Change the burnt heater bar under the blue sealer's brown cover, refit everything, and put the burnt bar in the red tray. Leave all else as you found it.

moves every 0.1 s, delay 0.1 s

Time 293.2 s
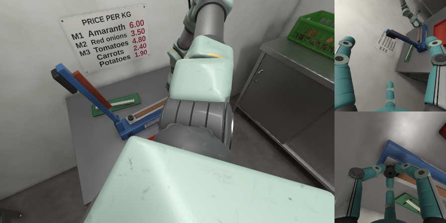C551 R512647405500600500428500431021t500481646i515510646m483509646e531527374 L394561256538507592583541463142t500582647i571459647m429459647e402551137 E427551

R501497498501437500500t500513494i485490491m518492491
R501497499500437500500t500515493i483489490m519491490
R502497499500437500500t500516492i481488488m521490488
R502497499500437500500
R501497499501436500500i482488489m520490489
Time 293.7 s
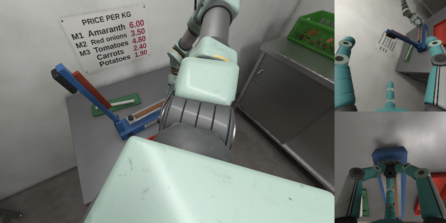C551 R512647405500600500518500402021t500481646i515509645m484509646e536529373 L394561256538507592583541463142t500582647i571459647m429459647e402551137 E427551

R501497499501436500500
R501497499501436500500
R501497499500437500500
R501497499500437500500t500515493m519491490
R501497499500437500500
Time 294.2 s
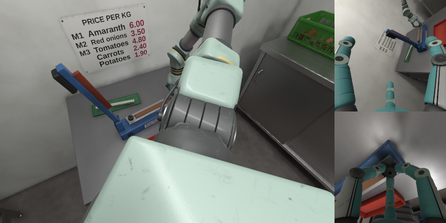C551 R512647405500600500588500453021t500481646i516509646m484509646e538530373 L394561256538507592583541463142t500582647i571459647m429459647e402551138 E427551

R501497499501437500500
R501497499501437500500
R500497499501436500500t500514493i483489490m518492490
R500497499500436500500
R500497499500436500500
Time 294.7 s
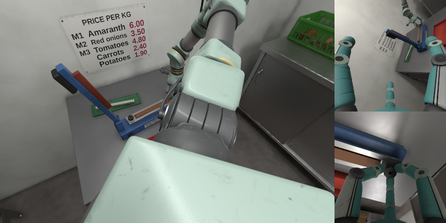C551 R512647405500600500587500549021t500481646i516509646m484509646e540531373 L394561256538507592583541463142t500582647i571459647m429459647e402551138 E427551

R500497499500437500500
R500498498500437500500
R501499498500437500500
R501499498500438500500t500515493i482489489m518491490
R501499499500444500500
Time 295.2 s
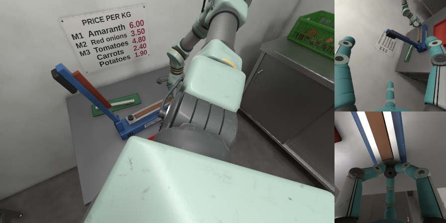C551 R512647405500600500507500600021t500481646i516509646m484510646e541532373 L394561256538507592583541463142t500582647i571459647m429459647e402551138 E427551

R500498498500454500500
R500498498500471500500
hold
Rt500513494i484490491m516492492
Rt500511495i485491492m514493494
